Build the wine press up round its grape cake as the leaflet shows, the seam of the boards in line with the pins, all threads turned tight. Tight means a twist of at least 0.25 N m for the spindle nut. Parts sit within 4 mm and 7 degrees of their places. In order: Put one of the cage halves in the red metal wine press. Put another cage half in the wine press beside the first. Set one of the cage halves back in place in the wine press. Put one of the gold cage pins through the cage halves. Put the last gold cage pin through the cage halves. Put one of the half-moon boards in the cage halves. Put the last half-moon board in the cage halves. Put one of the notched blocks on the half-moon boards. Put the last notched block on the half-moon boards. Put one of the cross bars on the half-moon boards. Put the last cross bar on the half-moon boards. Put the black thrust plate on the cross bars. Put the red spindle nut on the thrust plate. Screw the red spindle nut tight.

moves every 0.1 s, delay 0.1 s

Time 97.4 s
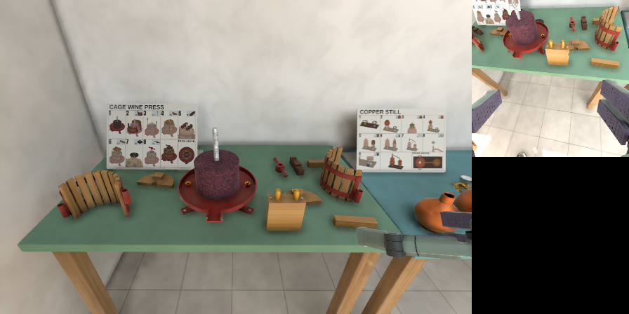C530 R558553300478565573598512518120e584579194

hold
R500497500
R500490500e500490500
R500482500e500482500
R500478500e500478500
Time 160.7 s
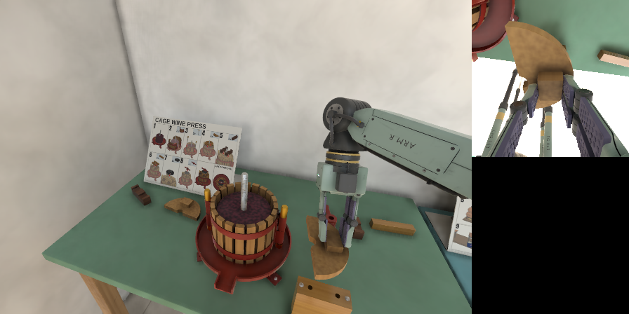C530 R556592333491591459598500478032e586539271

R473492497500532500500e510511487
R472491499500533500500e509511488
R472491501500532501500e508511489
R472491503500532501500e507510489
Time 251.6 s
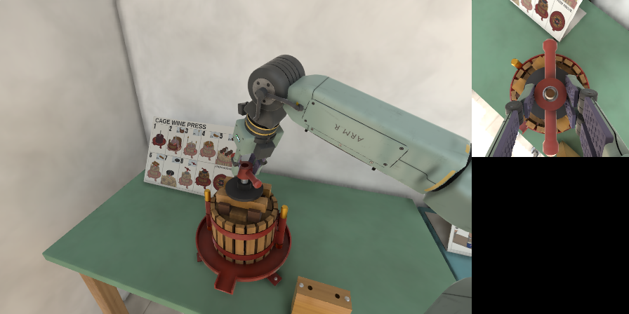C530 R511572367486590542595500532040e584547286

R499499500500536500500e484491518
R499499500500536500500
R499500500500534500540e479482514
R499500500500520500540
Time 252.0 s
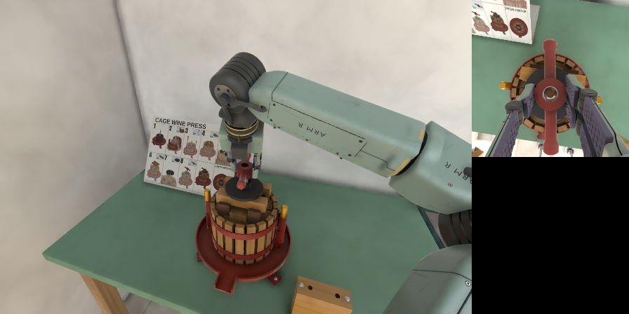C530 R511572367507590543599500484040e576542293

R499501500500506501540
R501503500500501500540
R501504501500499500540
R504505505500499500540
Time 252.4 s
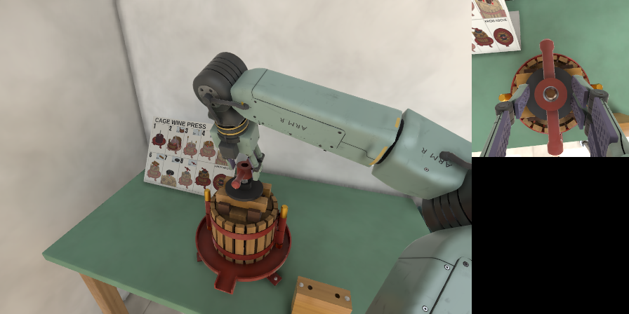C530 R510573367518590540591500459061e573540295

R509506510500500500540
R514506514500500500540
R518507515500500500533
R522508513
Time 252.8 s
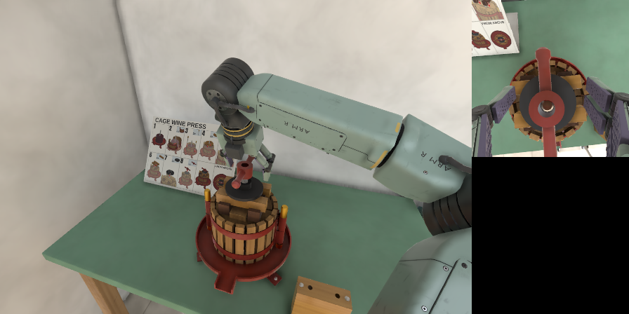C530 R513575370518590540591500459092e574542295

R524506509
R523504503e512510491
R521502498
R512501498
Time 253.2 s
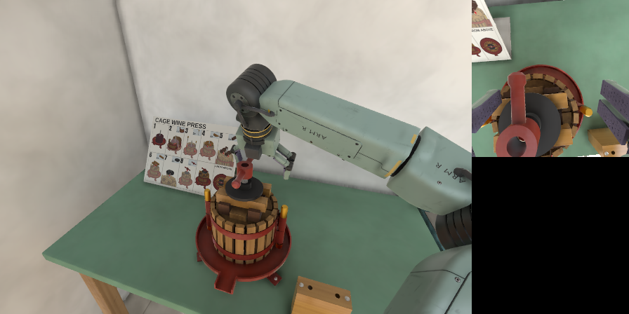C530 R524578375517590540591500460120e579546293

R504500499
hold
hold
R507500498
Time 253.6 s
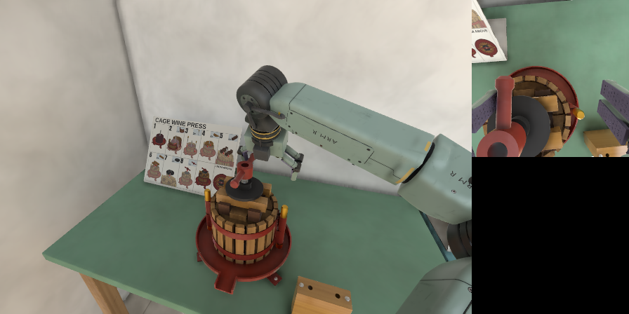C530 R527578374517590540591500460120e581547291

R515500495
R523500487
R526500476
R516501461
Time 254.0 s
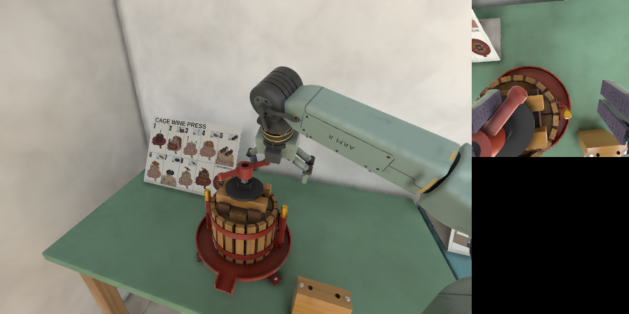C530 R535578370518590540591500460120e584548286

R500501452
R474501459
R454501474e488486515
R449501499e478483534
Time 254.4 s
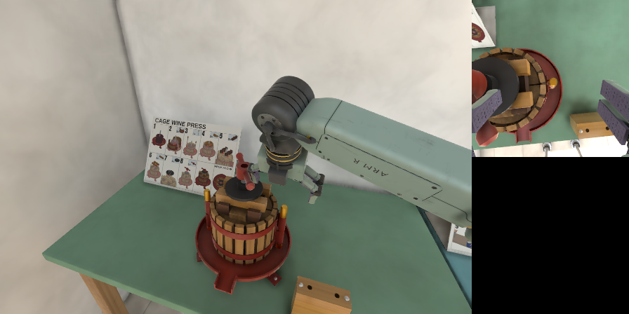C530 R530578353518589541591501459120e589548274

R458501523
R478502542
R499501550
R526500543
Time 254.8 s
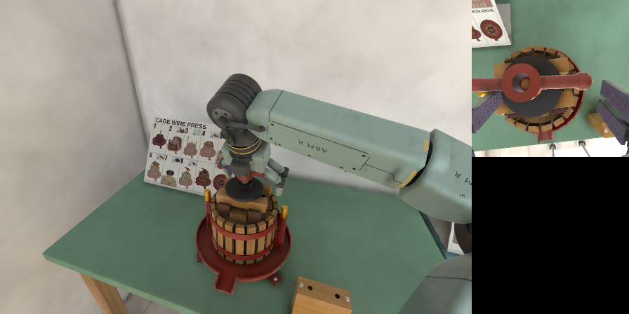C530 R516579364518590540591499459120e580542289

R547501527
R551501499
R542501475
R520500458
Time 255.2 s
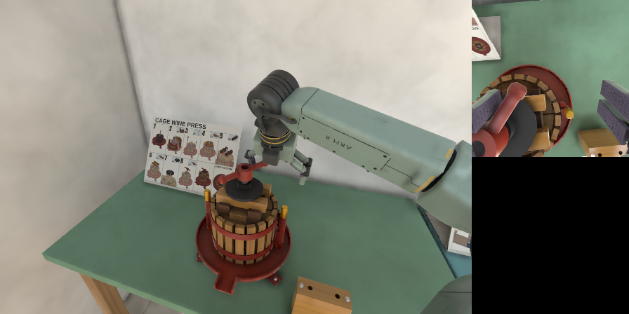C530 R534580370517590540591500460120e583547286

R499500450e514504468
R472501460
R453502476
R450502502
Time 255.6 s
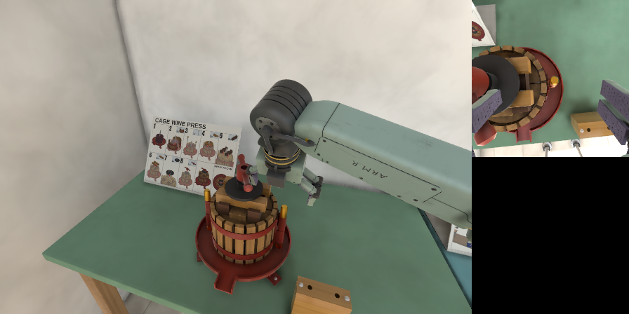C530 R529580353517590541591501459120e589547274

R460501525e474487542
R479501543e479508546
R503501550e489518534
R529501541e503517509
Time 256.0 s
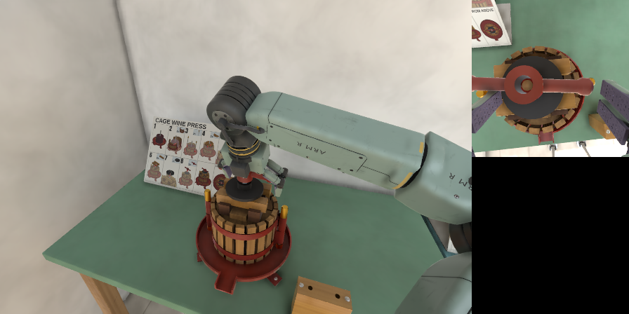C530 R516580365518590540591500460120e580544290

R548501522e516514486
R551500496e524513470
R540500473e525511461
R519500456
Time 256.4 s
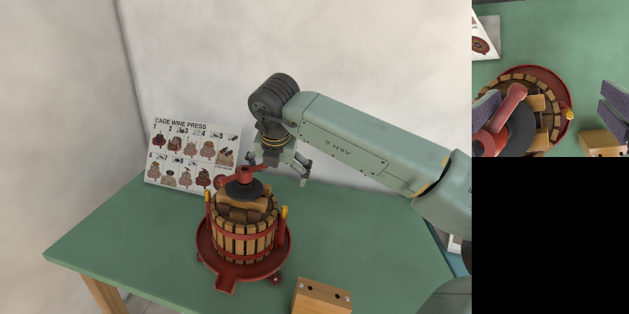C530 R532581372517590539592500460120e584550287

R495501451
R470501460
R452502478
R449502505
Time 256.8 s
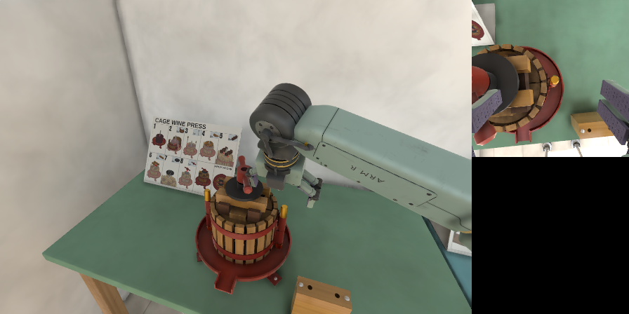C530 R529581353517590541591501459120e590551275

R460501527
R482501543
R505501550e487505525
R531500540e504513505
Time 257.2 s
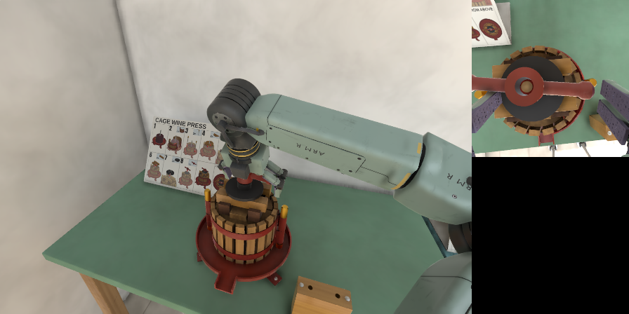C530 R517581366518590540591499459120e580544290

R548501519
R551500493
R541500471
R517501456
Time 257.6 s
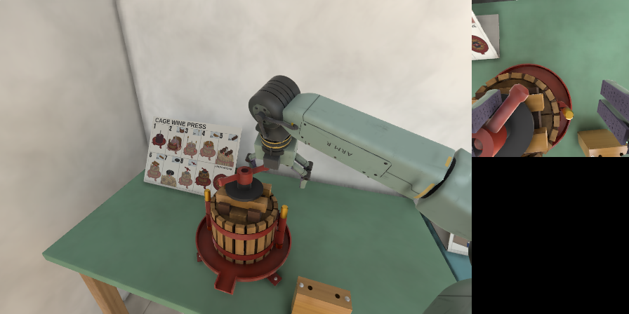C530 R535582369517590540591500460120e585549286

R493501451
R468501462
R451502479
R453502502e478484534
